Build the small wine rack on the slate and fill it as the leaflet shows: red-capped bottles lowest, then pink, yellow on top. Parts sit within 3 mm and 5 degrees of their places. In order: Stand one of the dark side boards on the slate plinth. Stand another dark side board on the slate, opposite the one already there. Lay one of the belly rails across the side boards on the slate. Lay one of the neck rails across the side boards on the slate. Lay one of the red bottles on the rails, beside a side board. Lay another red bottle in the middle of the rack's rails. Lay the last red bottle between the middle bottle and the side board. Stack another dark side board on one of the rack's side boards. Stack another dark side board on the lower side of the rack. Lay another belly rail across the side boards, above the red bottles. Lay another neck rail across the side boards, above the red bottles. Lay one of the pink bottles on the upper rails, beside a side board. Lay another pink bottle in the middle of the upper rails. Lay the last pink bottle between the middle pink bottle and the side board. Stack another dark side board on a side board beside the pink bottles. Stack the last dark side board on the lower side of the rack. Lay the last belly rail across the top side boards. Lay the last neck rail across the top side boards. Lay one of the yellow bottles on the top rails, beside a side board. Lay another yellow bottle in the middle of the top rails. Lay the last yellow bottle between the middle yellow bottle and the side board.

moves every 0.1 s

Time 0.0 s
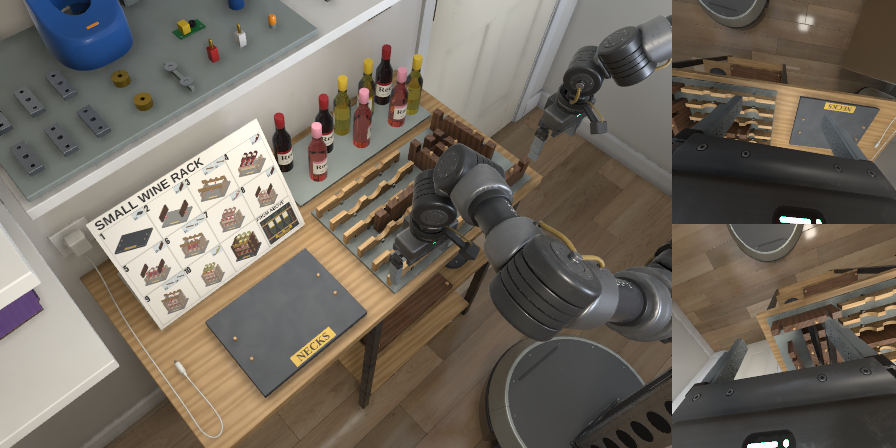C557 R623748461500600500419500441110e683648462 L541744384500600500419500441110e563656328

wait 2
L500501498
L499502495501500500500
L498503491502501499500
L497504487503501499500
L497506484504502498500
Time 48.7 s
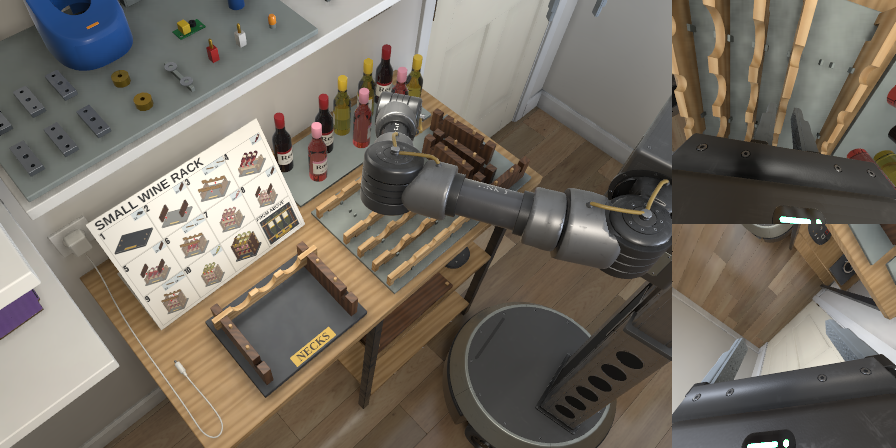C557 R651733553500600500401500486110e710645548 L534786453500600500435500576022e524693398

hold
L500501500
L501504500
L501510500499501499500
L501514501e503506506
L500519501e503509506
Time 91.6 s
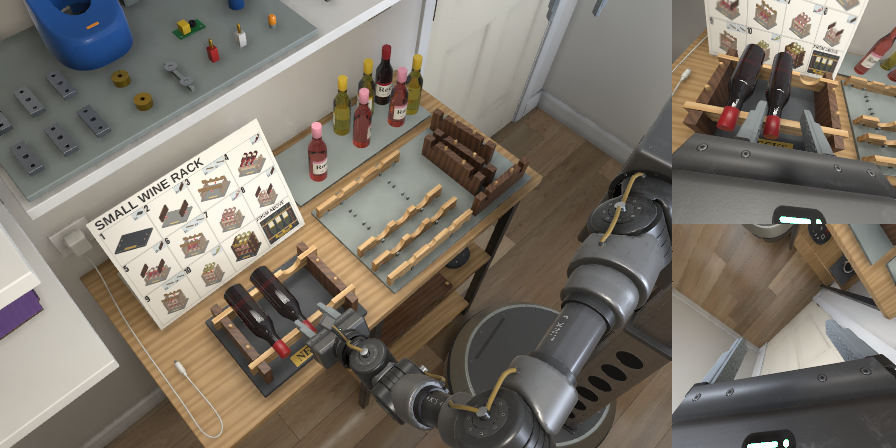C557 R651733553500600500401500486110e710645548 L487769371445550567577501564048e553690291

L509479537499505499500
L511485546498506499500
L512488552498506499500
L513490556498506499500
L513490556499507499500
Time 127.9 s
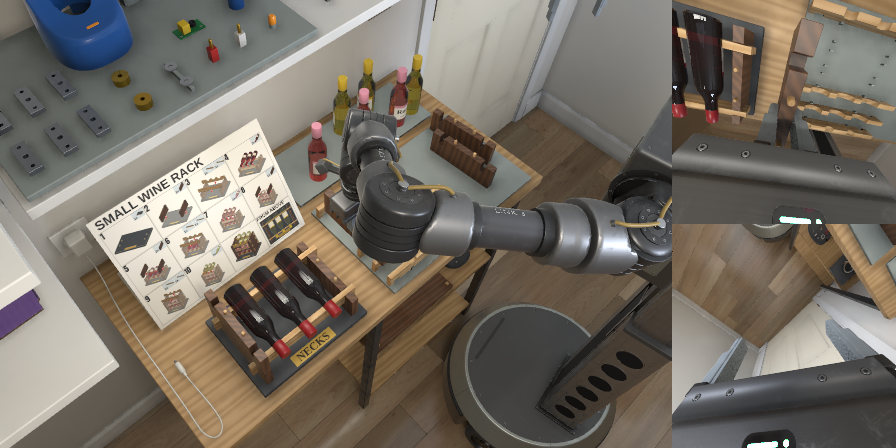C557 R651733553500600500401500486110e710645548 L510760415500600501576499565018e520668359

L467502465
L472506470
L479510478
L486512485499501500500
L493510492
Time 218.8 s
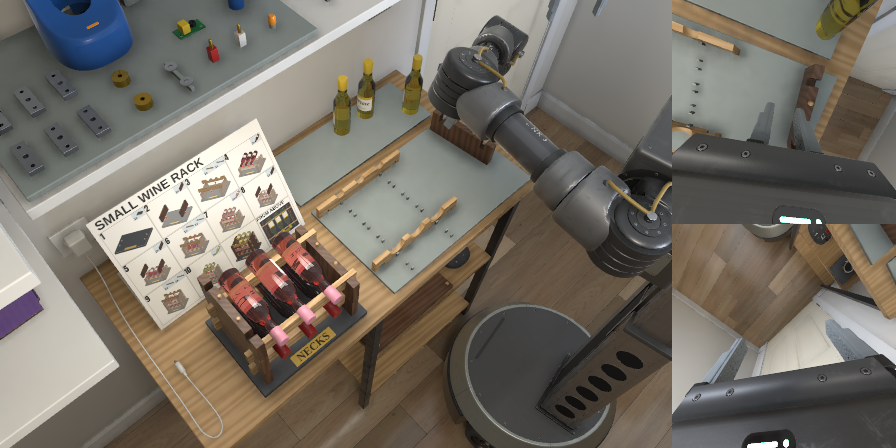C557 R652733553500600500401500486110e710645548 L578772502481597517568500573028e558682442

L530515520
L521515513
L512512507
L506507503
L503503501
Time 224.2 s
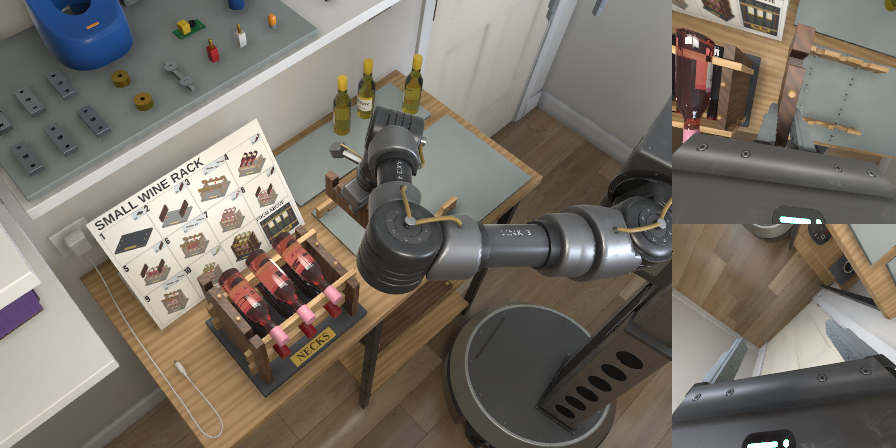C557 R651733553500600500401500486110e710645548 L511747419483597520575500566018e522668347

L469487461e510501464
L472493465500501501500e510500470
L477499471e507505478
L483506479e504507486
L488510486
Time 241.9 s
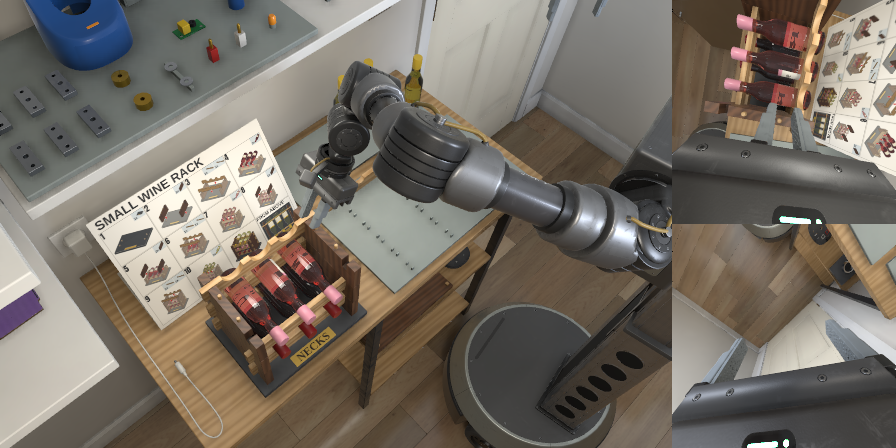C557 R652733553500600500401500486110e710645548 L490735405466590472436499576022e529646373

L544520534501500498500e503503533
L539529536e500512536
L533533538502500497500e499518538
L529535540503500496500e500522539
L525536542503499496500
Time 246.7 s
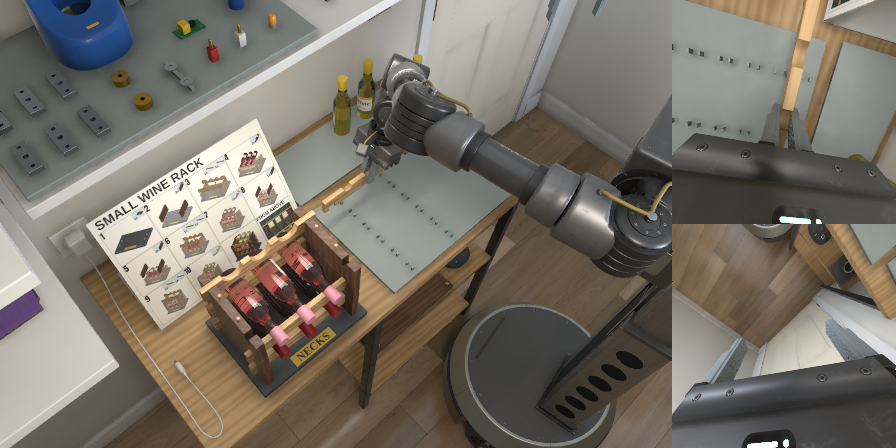C557 R651733553500600500401500486110e710645548 L521778461480597484435499576012e536681419

L515459460e488452467
L514458460e491454465
L513457460e494456464
L511457460e498455464
L509456460e502454463
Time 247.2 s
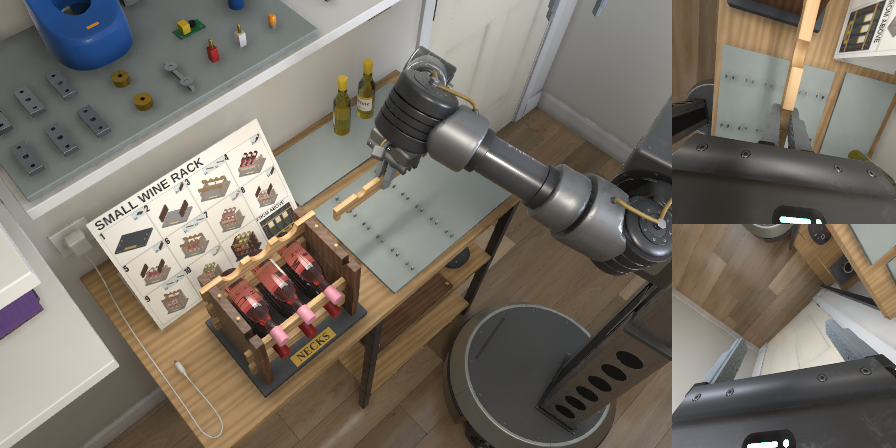C557 R651733553500600499401500486110e710645548 L527759443480597484435499576012e531657401

L507456460
L506457460
L503462458e506467455
L500469456e509468455
L496479452e506479452
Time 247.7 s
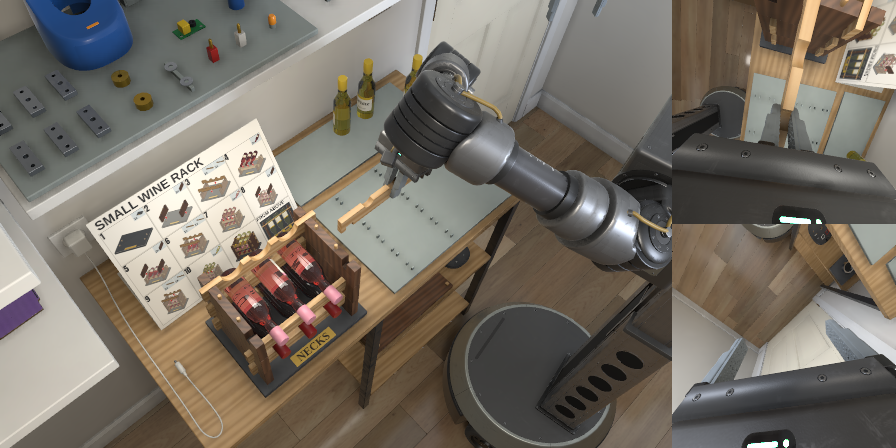C557 R651733553500600499401500486110e710645548 L529737420480597484435499576012e533640379

L493488448e501492447
L486496446e498502445
L479500446e498508443
L473502448e499513446
L468503452e501516450
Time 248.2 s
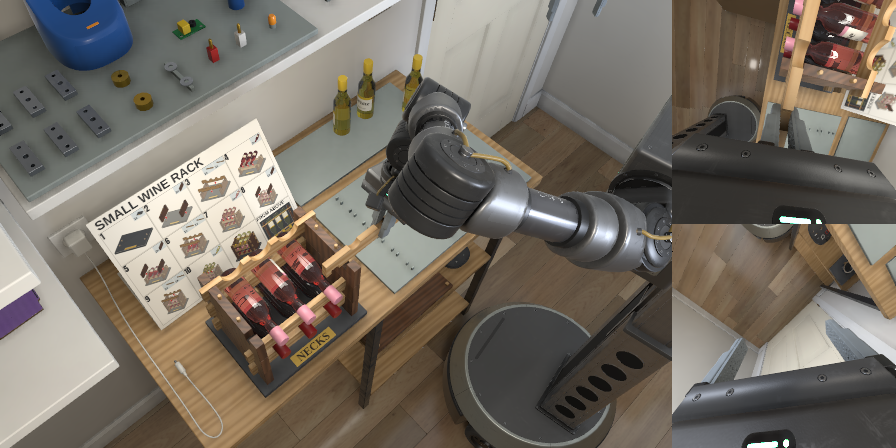C557 R651733553500600500401500486110e710645548 L520734394481597484435500576012e532641351

L463502457e502516457
L458502461e503516464
L454502465e502514473
L452503469e500515481
L454505474499501501500e496516489
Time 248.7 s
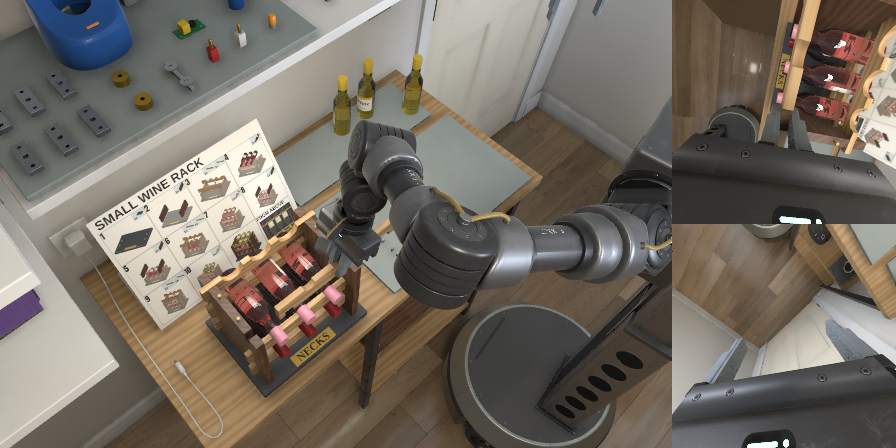C557 R652733553500600500401500486110e710645548 L498736375481597484435500576012e532649334

L459509479
L468512486
L478513492
L488510496
L494507498
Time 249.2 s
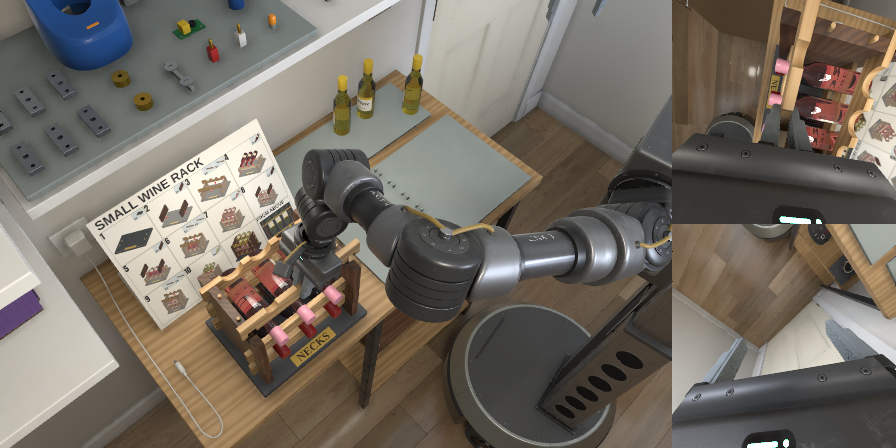C557 R651733553500600500401500486110e710645548 L484742369481597483436501576012e530655334

hold
hold
hold
L501503501501500500509
L501506502
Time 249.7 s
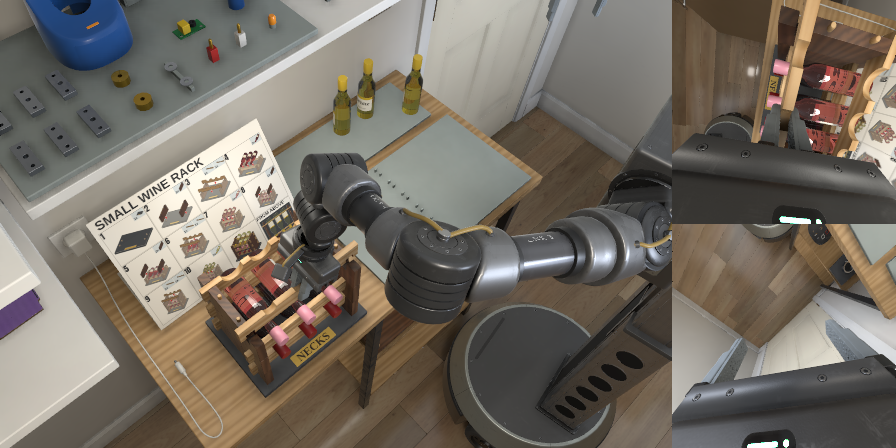C557 R651733553500600500401500486110e710645548 L484743369480597484436500576012e529656333

L501509501501500499500
L500510500501500499509
L500511500502500499509e498512495
L499510500502500499509e498513495
L499509499502500498509
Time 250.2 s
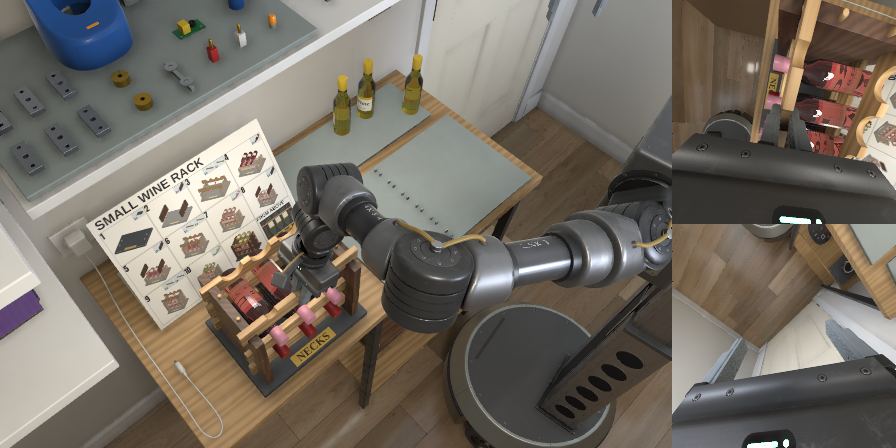C557 R651733553500600500401500486110e710645548 L484749369482597486435499576012e528660332

L500506499
L501504501501500499500
hold
L502500502500500500509
L502500502501500500509
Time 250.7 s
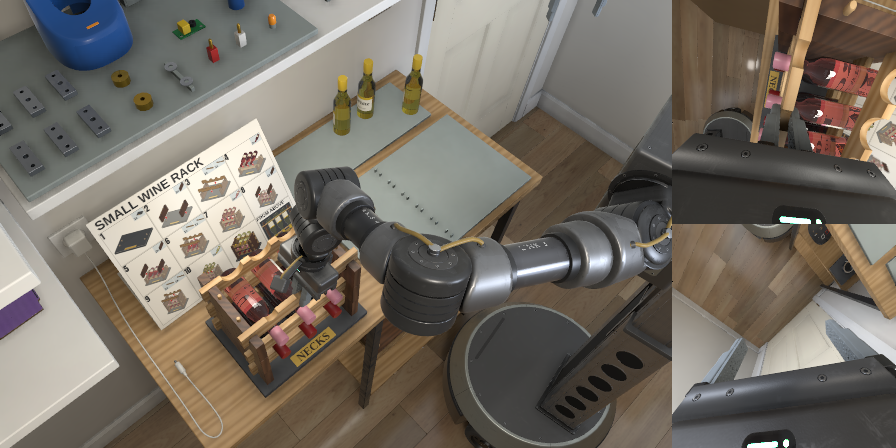C557 R651733553500600500401500486110e710645548 L484750369484598487435499576012e528662332

L501502501
L500503500
L499503499499500500500
L499503498
L499503499499500501500
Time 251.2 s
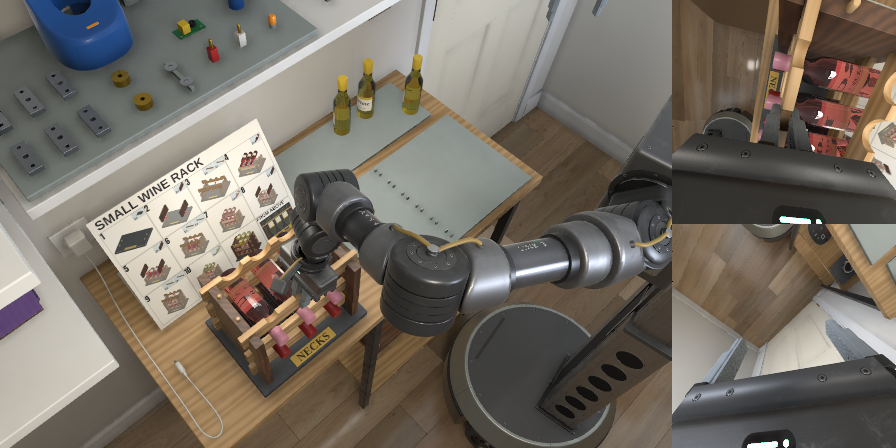C557 R651733553500600500401500486110e710645548 L484752369484598487435499576012e528662332

L500502500499500502500
hold
L501501501499500501500
L502501502
L502501502499500501500
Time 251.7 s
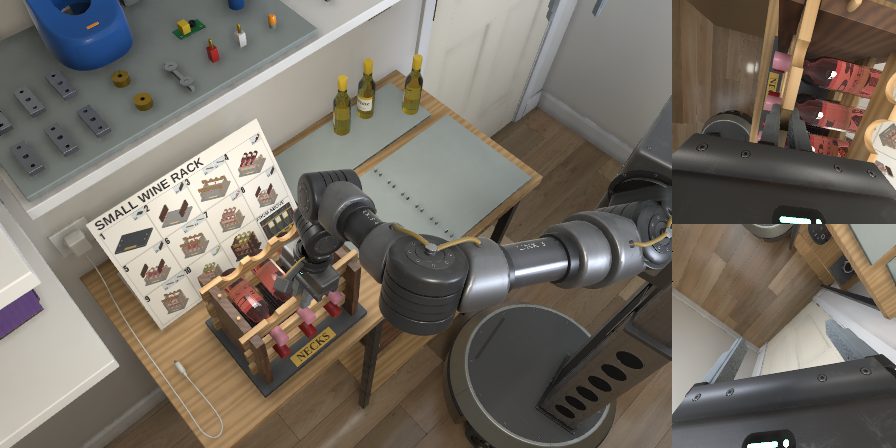C557 R651733553500600500401500486110e710645548 L484753369481597485435499576012e527663333

L501501501
L500502500499500501500
L500504500
L500505500
hold
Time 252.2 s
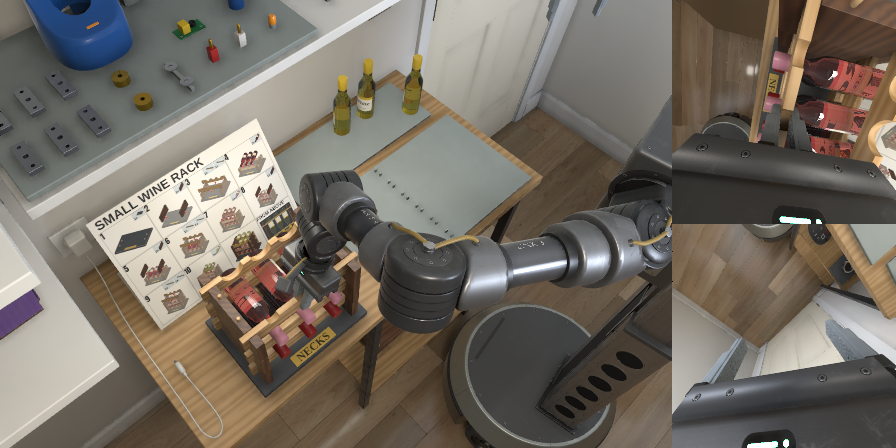C557 R651733553500600500401500486110e710645548 L484754369480597484435499576012e527663333

hold
hold
L500501499500500500510
hold
hold
hold
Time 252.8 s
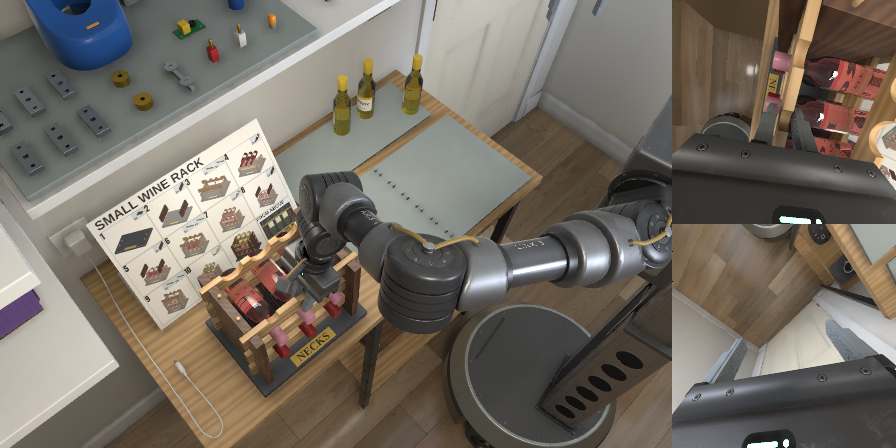C557 R651733553500600500401500486110e710645548 L484754369480597484435499576022e527663333

L500500500
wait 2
L500497500500500500526
L500494500
L500486500
L501478501
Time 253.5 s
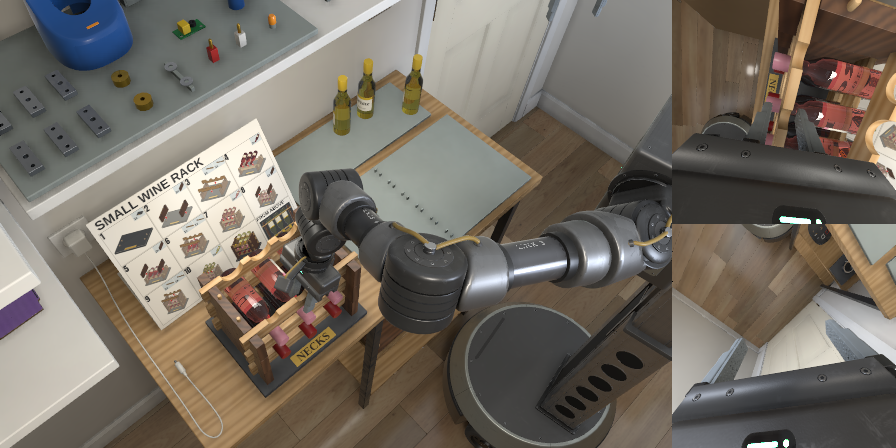C557 R651733553500600500401500486110e710645548 L484752369480597484435499576041e527662333

L502470504500501501500
L505468509500503501500
L509471518501506502500
L513477527502509503500
L517484538503512504500
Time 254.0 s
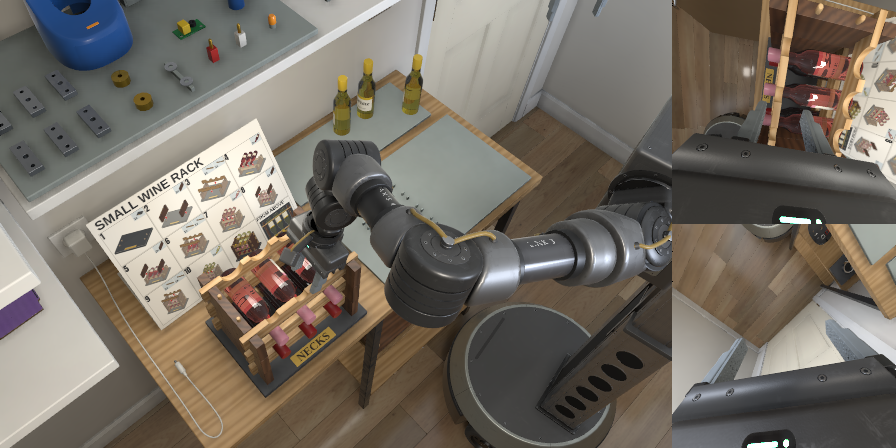C557 R651733553500600500401500486110e710645548 L487738376476596488442496581048e530656333

L520489545503513505500
L520493551503515505500
L520495556503516506500
L519498558503516507500e495488534
L517500558502516507500e495488539
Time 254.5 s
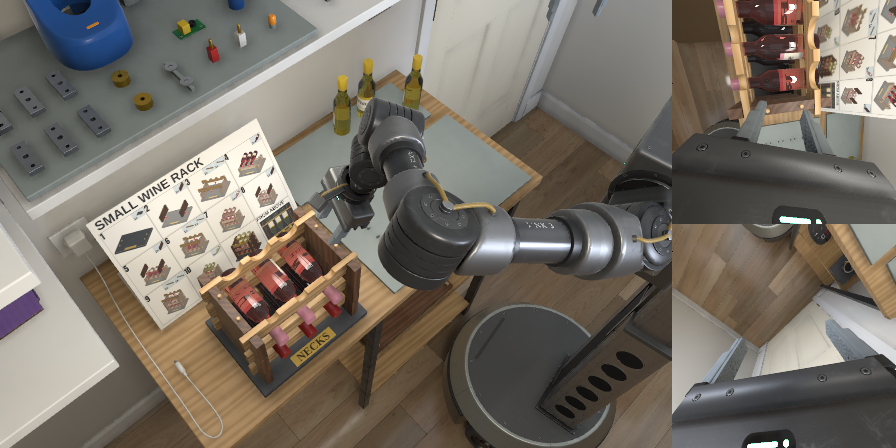C557 R651733553500600500401500486110e710645548 L498734401465594500465487593048e528651345

L515502558502516507500e495492542
L513504558502516508500e496495545
L511505558502515508500
L510506559501515508500
L508505559501514508500
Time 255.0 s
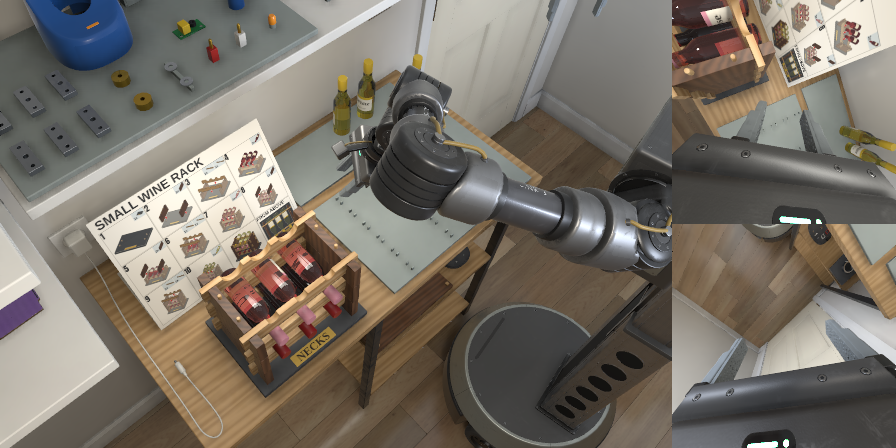C557 R651733553500600500401500486110e710645548 L505736431454588513494482598048e527648369

L507505559501514509500
L505505560501514509500e506504550
L503505561500514510500
L501504559500513510500
L501504559500512510500
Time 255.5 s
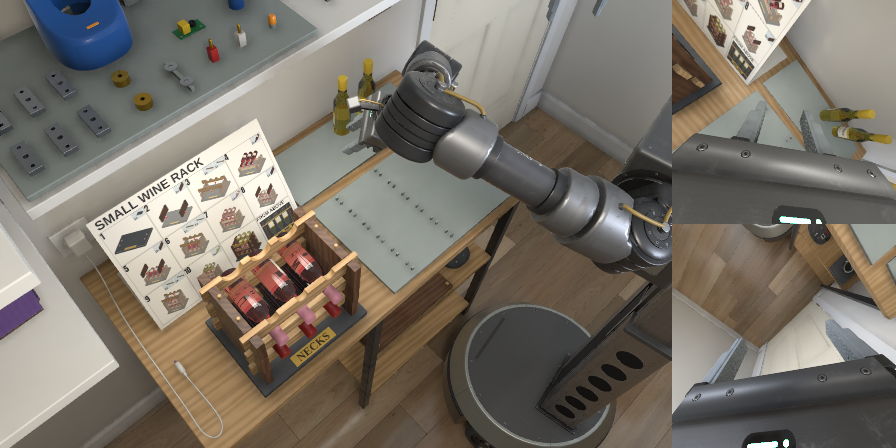C557 R651733553500600500401500486110e710645548 L508739461445580526520483596048e531651394

L499504559500512510500
L497504560499512510500e516513545
L496503560499511511500e518514544
L495503560499511511500e519516542
L494503560500510511500e516524538
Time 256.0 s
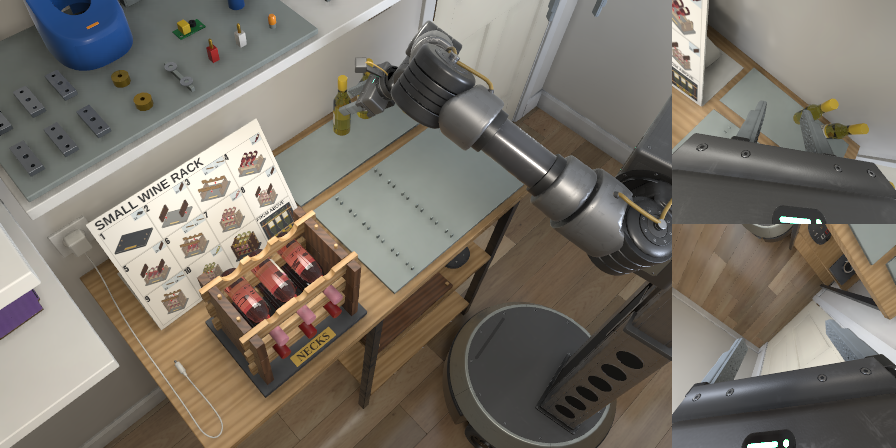C557 R651733553500600500401500486110e710645548 L508741492439570536541489590048e540659417

L492504558499510510500e515528534
L492506553499509510500
L492507546499508509500e516528527
L494509536500506507500e512528521
L494510526500504505500e509525515
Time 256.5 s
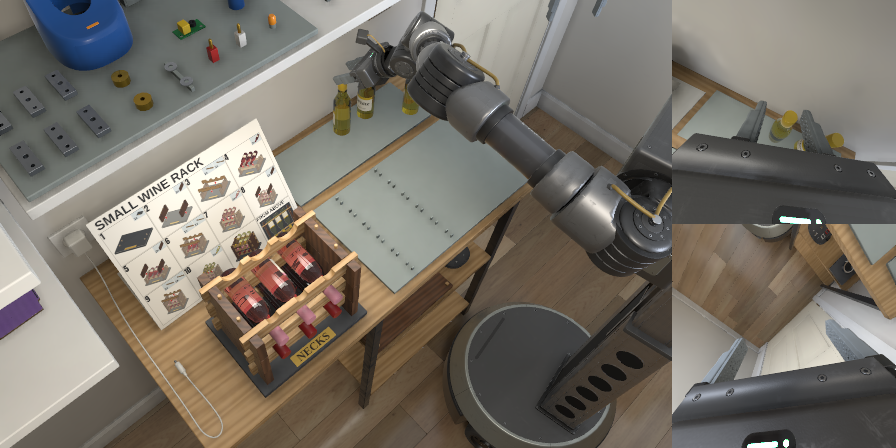C557 R651734553500600500401500486110e710645548 L506745518435561544555498584048e548673432

L495508515500502504500e507517511
L497505507e505508504
L497501502
L499500500500501500500
hold
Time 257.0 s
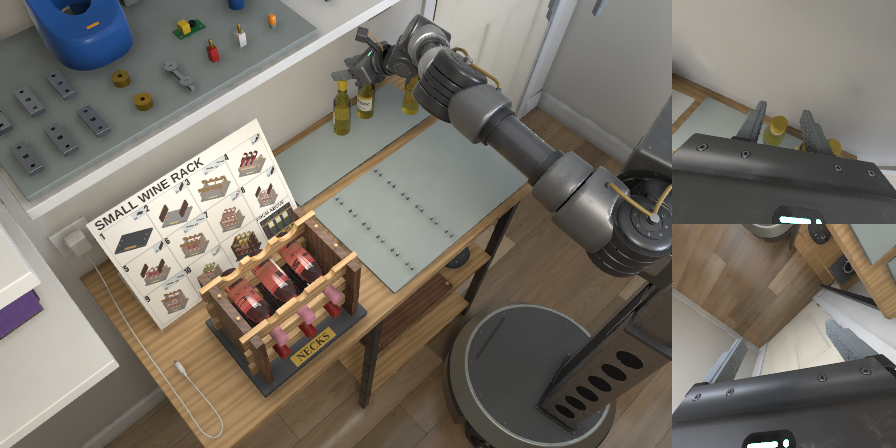C557 R651733553500600500401500486110e710645548 L505747522434559546557500582048e551677435

hold
hold
L499502499500500501490
L499505499
L500511500
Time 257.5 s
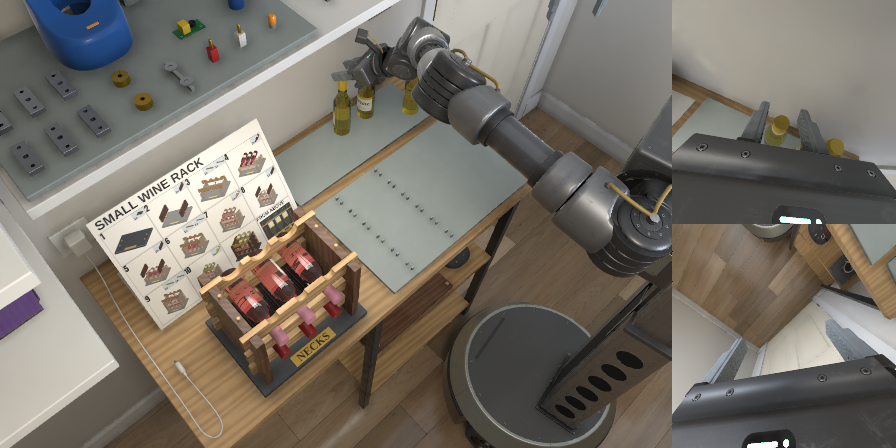C557 R651733553500600500401500486110e710645548 L505749522433559546557501582038e550678435

L500515500501500500500e495517498
L500518500
L499518499
L500513499
L501508499
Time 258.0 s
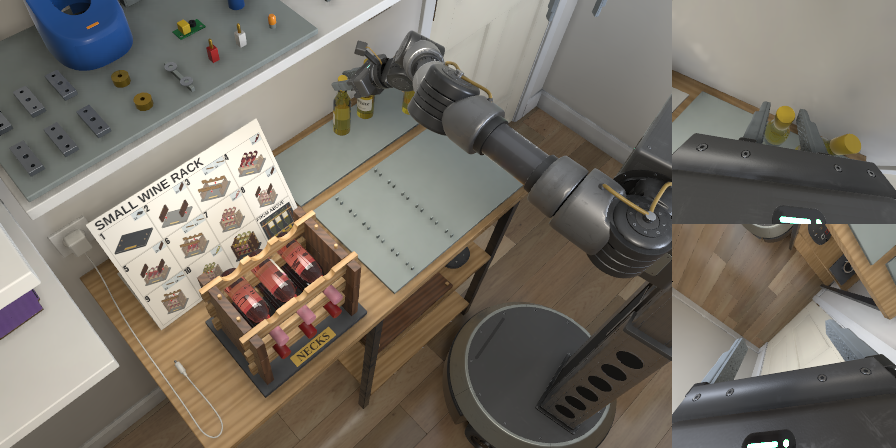C557 R651733553500600500401500486110e710645548 L505756522433558547557500582038e549685435

hold
L500501500
hold
L500500500500500500462
hold
hold
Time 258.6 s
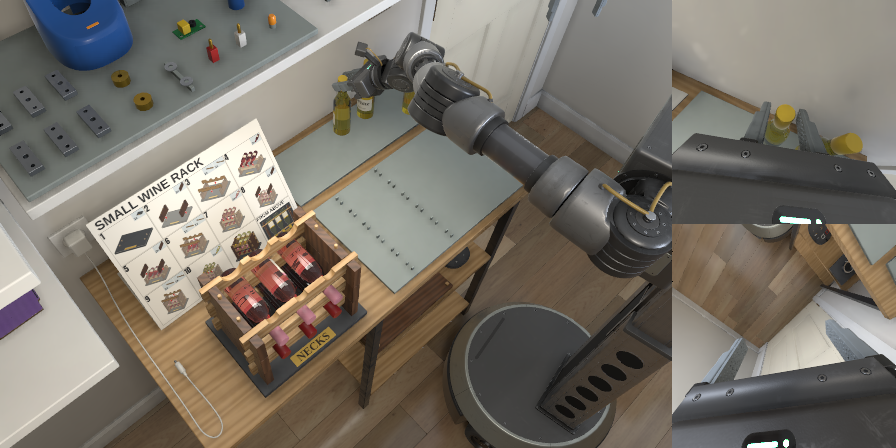C557 R651733553500600500401500486110e710645548 L505757522433558547557500582029e549686435

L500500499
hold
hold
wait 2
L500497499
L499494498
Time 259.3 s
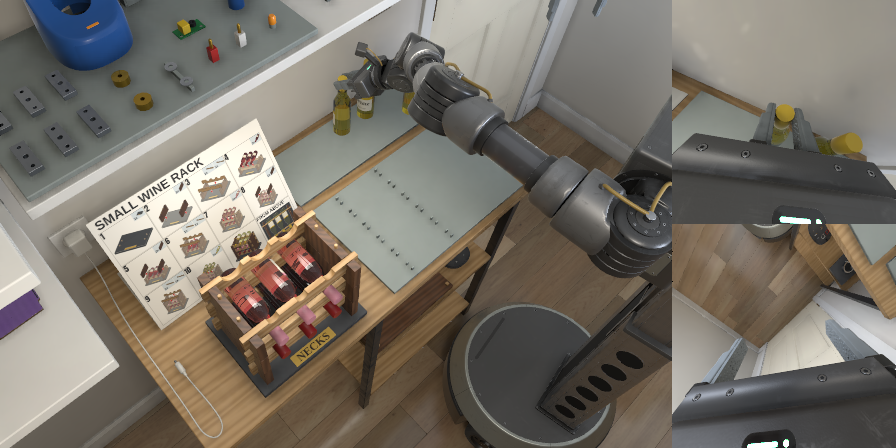C557 R651733553500600500401500486110e710645548 L505757522433558547557500582024e549686434

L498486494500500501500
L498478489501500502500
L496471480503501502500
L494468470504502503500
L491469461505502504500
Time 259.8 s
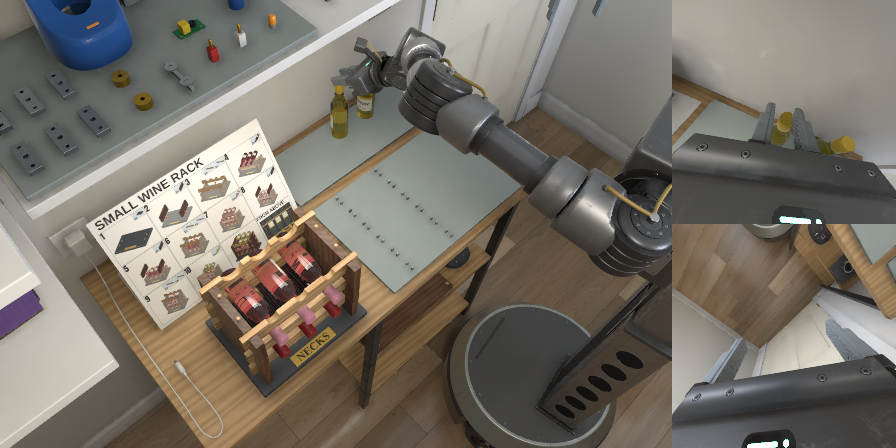C557 R652733553500600499401500486110e710645548 L504748516432556548558499582025e542676426

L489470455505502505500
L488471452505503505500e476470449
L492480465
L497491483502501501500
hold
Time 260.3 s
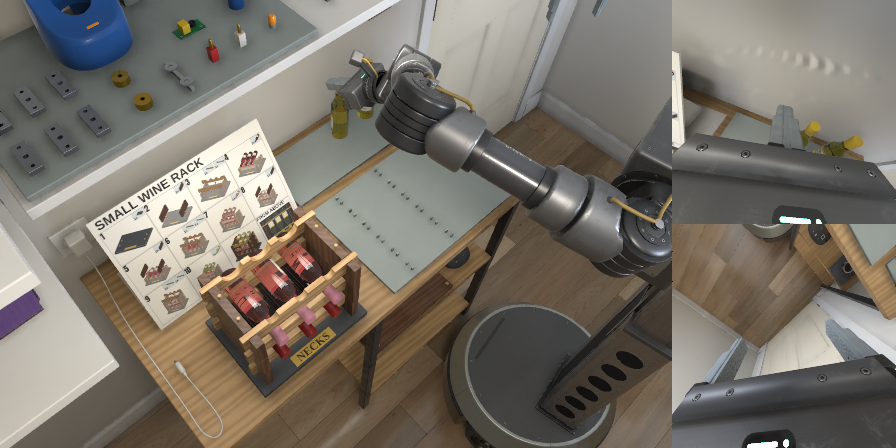C557 R651733552500600500401500486110e710645548 L499734496431547555561497579000e532665407

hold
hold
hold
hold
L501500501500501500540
